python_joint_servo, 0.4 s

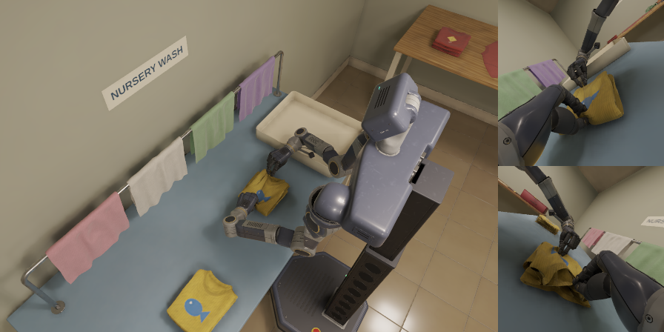R joints 12 22 20 47 63 -97 -116, 459 -139 841, 13 60 -79, 17 77 61, 0, tips 14 41 124, 23 45 124, 2 48 126, -10 43 56, -22 42 51. L joints -27 14 46 60 59 -85 -109, 437 37 825, 11 -52 -85, -17 83 -53, 1, tips 15 -38 125, 24 -53 127, 8 -53 127, -10 -43 56, -22 -42 51. Torso joints 698. Base. Camera -16 781 2218, 34 -51 -79, -82 -58 3
right.servo_j([0.201, 0.378, 0.345, 0.815, 1.093, -1.694, -2.024])
right.gripper.move(0.000)
right.move_thumb(0.014, 0.041, 0.124)
right.move_index(0.023, 0.045, 0.124)
right.move_middle(0.002, 0.048, 0.126)
right.move_ring(-0.010, 0.043, 0.056)
right.move_little(-0.022, 0.042, 0.051)
left.servo_j([-0.474, 0.252, 0.795, 1.043, 1.022, -1.482, -1.910])
left.gripper.move(0.001)
left.move_thumb(0.015, -0.038, 0.125)
left.move_index(0.024, -0.053, 0.127)
left.move_middle(0.008, -0.053, 0.127)
left.move_ring(-0.010, -0.043, 0.056)
left.move_little(-0.022, -0.042, 0.051)
torso.move(0.698)
base.move(0.000, 0.000, 0.000)

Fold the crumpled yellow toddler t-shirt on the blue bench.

right.servo_j([0.215, 0.409, 0.343, 0.775, 1.080, -1.690, -2.033])
right.move_thumb(0.017, 0.057, 0.118)
right.move_index(0.022, 0.042, 0.122)
right.move_middle(0.005, 0.038, 0.121)
right.move_little(-0.021, 0.041, 0.052)
left.servo_j([-0.473, 0.251, 0.795, 1.044, 1.022, -1.483, -1.910])
left.gripper.move(0.000)
left.move_thumb(0.017, -0.057, 0.118)
left.move_index(0.021, -0.040, 0.122)
left.move_middle(0.006, -0.041, 0.121)
left.move_little(-0.021, -0.041, 0.051)
base.move(0.000, 0.000, -0.001)
